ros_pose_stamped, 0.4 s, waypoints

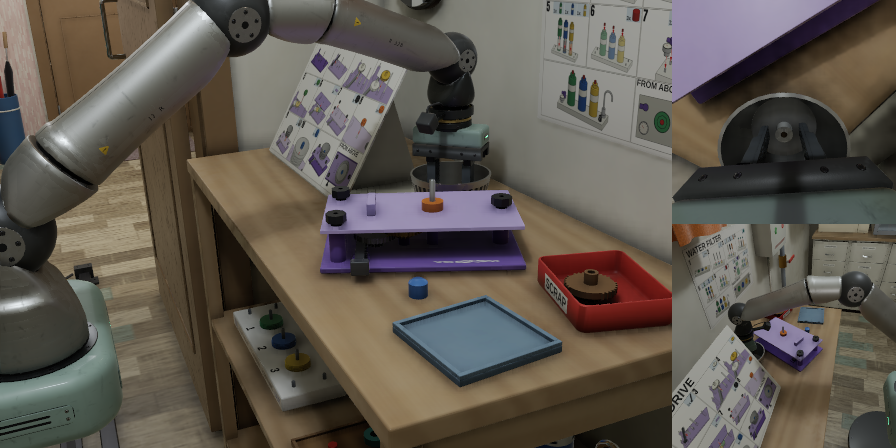R 688 59 820, 0 1 -100, -67 74 0, 42. Base. Camera 128 -935 1214, 32 88 -35, 93 -36 -5
pose: {position: {x: 0.6875, y: 0.0590, z: 0.8198}, orientation: {x: -0.362, y: 0.932, z: 0.002, w: 0.001}}
gripper: {position: 0.0417}
base: {forward: 0.0000, left: 0.0000, turn_left: 0.000}

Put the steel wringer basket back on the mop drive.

pose: {position: {x: 0.6875, y: 0.0592, z: 0.8197}, orientation: {x: -0.361, y: 0.932, z: 0.002, w: 0.001}}
gripper: {position: 0.0045}
base: {forward: 0.0000, left: 0.0002, turn_left: 0.000}
